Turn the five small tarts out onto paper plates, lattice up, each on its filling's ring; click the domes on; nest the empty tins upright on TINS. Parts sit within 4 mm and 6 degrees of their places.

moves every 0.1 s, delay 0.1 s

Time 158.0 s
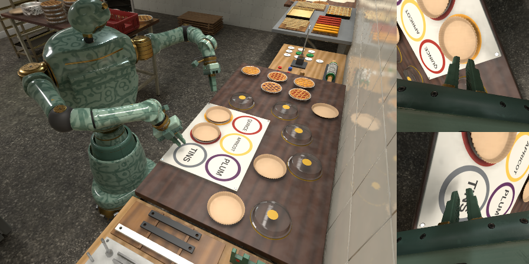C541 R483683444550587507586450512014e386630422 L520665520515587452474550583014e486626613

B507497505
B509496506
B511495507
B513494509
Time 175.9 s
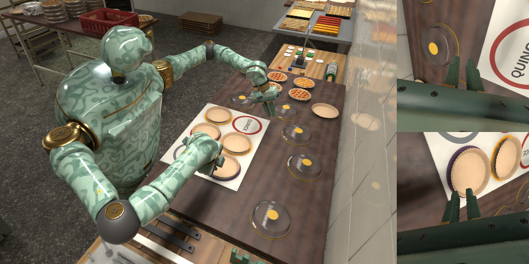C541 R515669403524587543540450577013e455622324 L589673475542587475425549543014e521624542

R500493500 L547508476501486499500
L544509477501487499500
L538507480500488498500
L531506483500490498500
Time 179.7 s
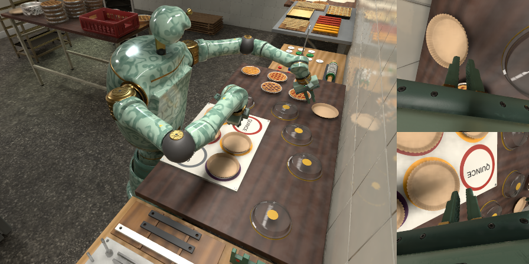C541 R543666458523587544539450578013e485621378 L645679515549587489415550519014e563626569

hold
hold
hold
L500504500
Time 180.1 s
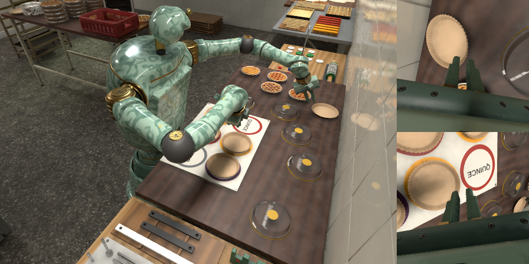C541 R544666458523587544539450578013e485621378 L645679516549587489415550519014e563626569

L502510501
L505517501
L506521500
L506519500
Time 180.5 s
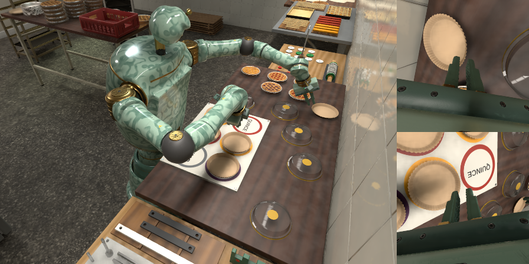C541 R543666458523587544539451578013e485621378 L647684516549587489415550519014e564629566

L506515499
L504509499
L502505500
L501502500
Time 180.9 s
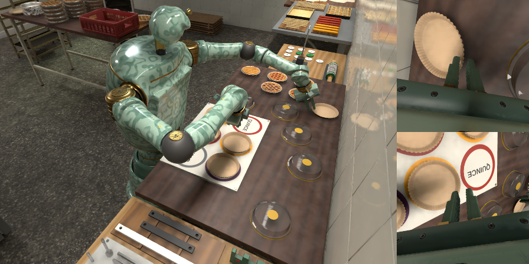C541 R544666458523587544539451578013e485621378 L649690515549587489415550519014e565632564

hold
hold
L499499500500500500497
hold
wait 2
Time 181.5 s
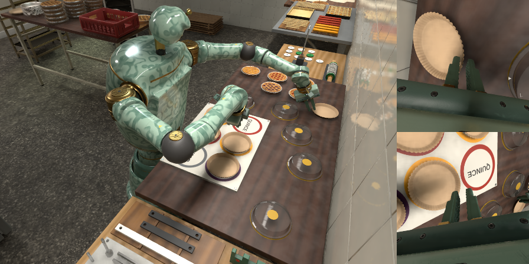C541 R543666458523587544539450578013e485621378 L650691515549587489415550519014e565632564

hold
L500499500500500500497
hold
L499499500500500500497
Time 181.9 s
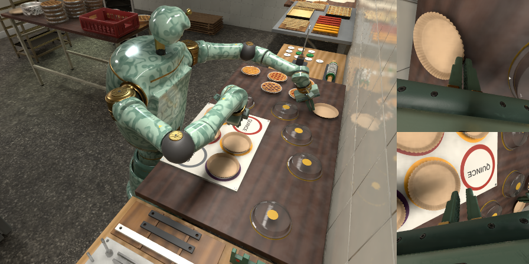C541 R543666458523587544539451578013e485621378 L650691515549587489415550519005e565632563

hold
hold
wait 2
L499496500500500500507
L498492500500501500500
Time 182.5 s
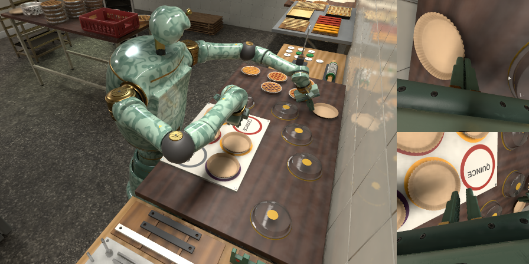C541 R544666458523587544539451578013e485621378 L649690515549587489415550519002e565632564

L493486499500504500500
L485482497500508500500
L475479495500513500500
L467478492500517500500
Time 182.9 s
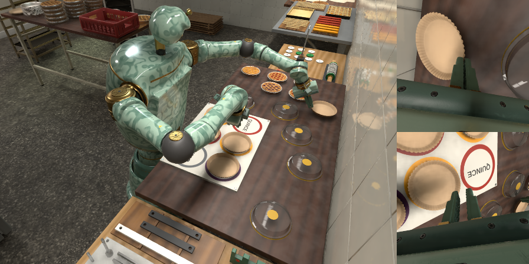C541 R544666458523587544539450578013e485621378 L643683514548586484418550529002e563628571

L459480491500521501500
L453484489499525501500
L449489489499527501500
L447493489500528501500
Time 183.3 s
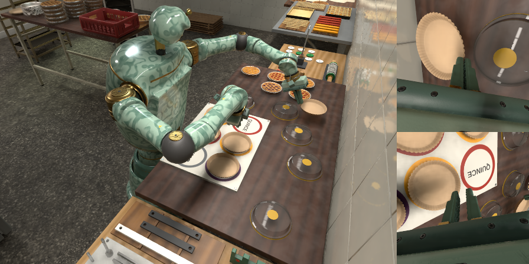C541 R543666458523587544539450578013e485621378 L624677510539586468433550555002e557626584

L446496489500528501500
L446498488500528501500
L446500489500529501500
L445502490500529501500
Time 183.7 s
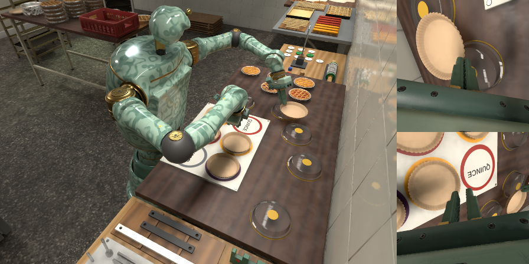C541 R543666458523587544539450578013e485621378 L601676506523587456461550578002e551626593

L445504490499528501500
L446506490500528501500
L449509491500526501500
L453512492500524501500
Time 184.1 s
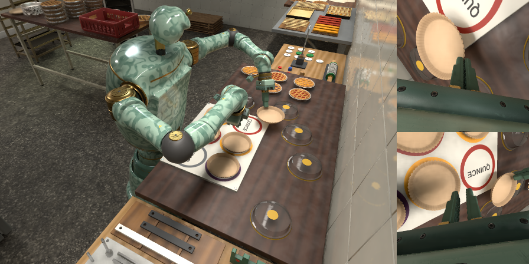C541 R543666458523587544539450578013e485621378 L578678502504587450495550587002e547627597

L460513494500521501500
L468512495500517500500
L477509497500511500500e501499499
L486506498500507501500
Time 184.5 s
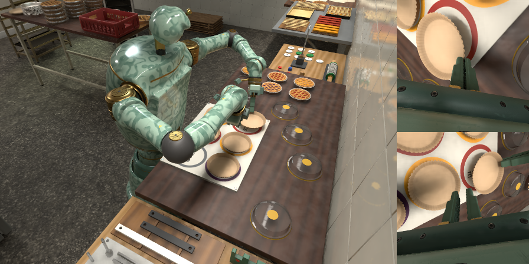C541 R543666458523587544539451578013e485621378 L564684501491587451516550585002e547628597

L493502499
hold
hold
hold
L500502501499500500500
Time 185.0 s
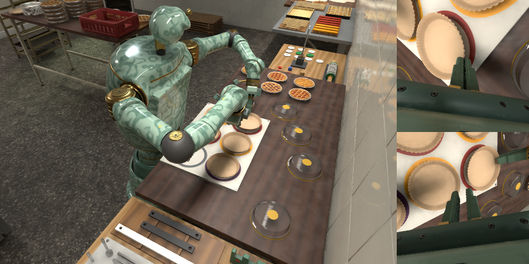C541 R543666458523587544539450578013e485621378 L562684500489587451518550585002e548628596

L500505501498500500500
L500506501497500501500
L500507501497500501500
L499505500
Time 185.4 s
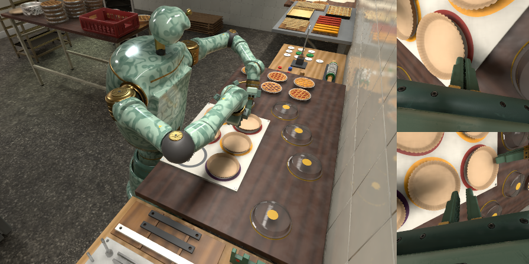C541 R543666458523587544539450578013e485621378 L562687501488585448518553583002e547629597

L499503500499500500500
hold
L500500501500500500512
hold
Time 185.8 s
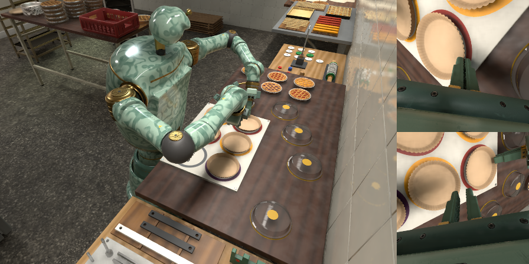C541 R543666458523587544539450578013e485621378 L562688501488584447518554582014e546629598

hold
hold
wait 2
R500501499502503502540 L500497501
R502502497504507504540 L500493503
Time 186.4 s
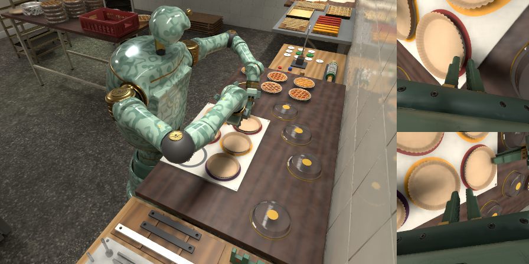C541 R543666458523587544540450577013e485621378 L562688501488584448518554582014e546629598

R503503494506513508540 L501489502501497502500
R504505492509518511540 L502486499502493505500
R506507489512523514540 L504485492503487509500
R508508487513526516522 L506484485505481512540
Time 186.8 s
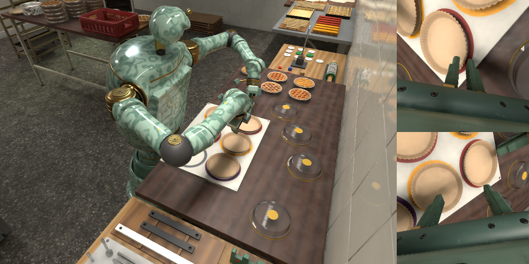C541 R545668455522585548562449560099e483626376 L563683501487585449509553585014e547628597

R509509487514527517500 L507484478506476516540
R509509487514527517500 L507486473507473518540
R509508487514528517500 L507486470507471519530
R509508487514528516500 L506486469508471519500
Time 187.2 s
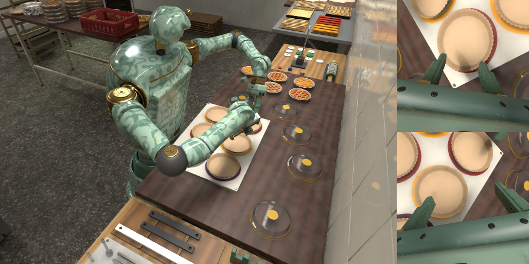C541 R549672450523579556590461518110e479634374 L566677491485587452465540585074e556626585

R508508487514528516500 L506486470508471519500e518492467
R508508487514527516500 L506486470507471519500e515491468
R508507488513524515500 L505487473506474517500
R507506491510520512500 L505489478505478514500
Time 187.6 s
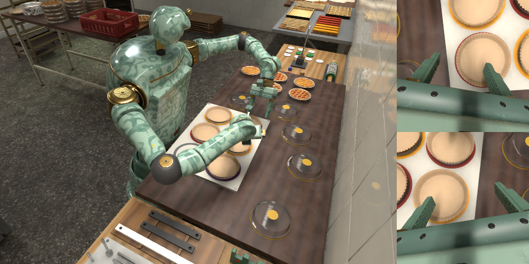C541 R553676444529573562595485473110e475640372 L569671477479587455424515564080e563623571

R505504493507514509500 L504492485504484510500
R503502496505509505500 L502495491502490506500
R501501498502505502500 L500497495
L499499499500499500500
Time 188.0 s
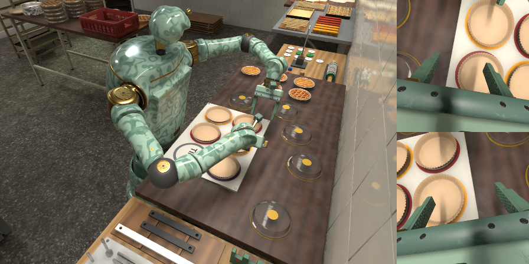C541 R555677441533571563589500454110e473642372 L570668471477587456412500547080e564623566

hold
L500500500500500500500
hold
hold
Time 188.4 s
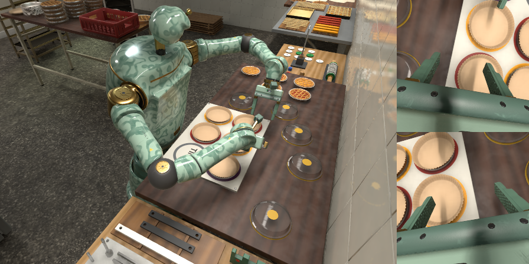C541 R555678441533571562588500453110e473642372 L570668471477587456411500546080e564623566

hold
B500503500
B499509500
B498516500
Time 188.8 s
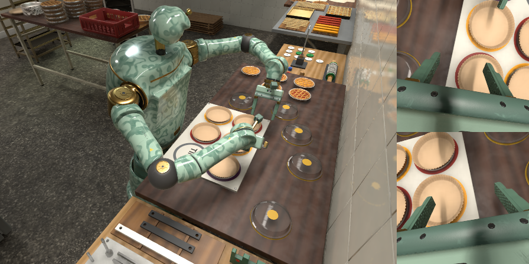C541 R555678442533571562588500453110e474642373 L571668472477587456411500546080e565623567

B498523500
B497530501
B496535501
B496540500
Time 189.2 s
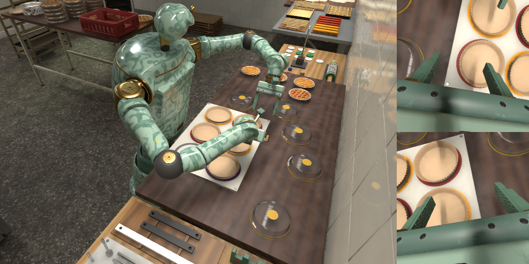C541 R560678454533571562589500454110e479642385 L576668484477587456411500546080e569623579

B496545500
B495550500
B495553500
B495556501
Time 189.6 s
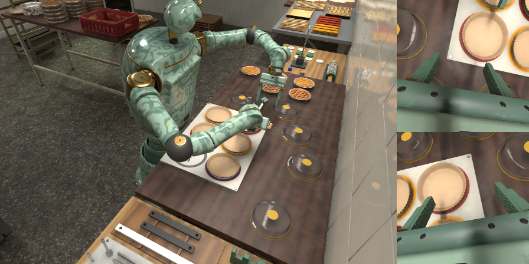C541 R568678474533571562589500454110e487642405 L583668504477587456411500546080e577623599

B494559501
B494561500
B494561500
B494561501
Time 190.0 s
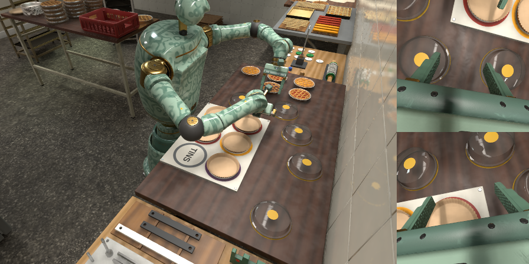C541 R578677499533571562589500454110e497642429 L593668529477587455411500546080e587623624

B494561501
B494560500
B494558500
L499499500 B495555501
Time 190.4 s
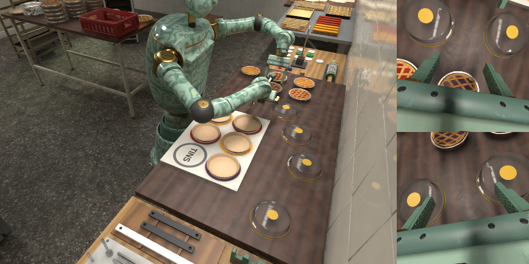C541 R588678524533571562589500454110e506642454 L603668554477587455411500546080e596623648

B495551501
B495547500
B496543500
B497538500
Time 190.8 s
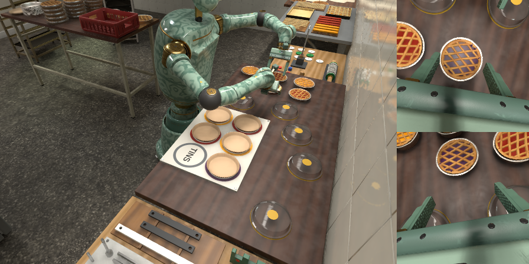C541 R595677544533571562589499454110e514642473 L611668574477587455411500546080e604623668

B497532500
B497526500
B498520501
B499513500
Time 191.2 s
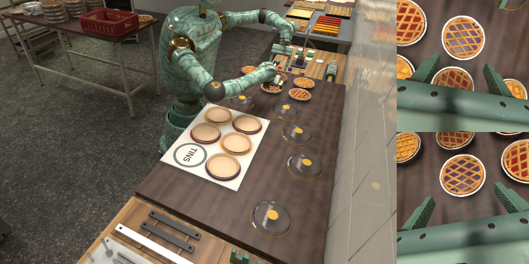C541 R600677555533571562589499454110e519642485 L615668585477587455411500546080e608623679

B500506500
hold
hold
hold
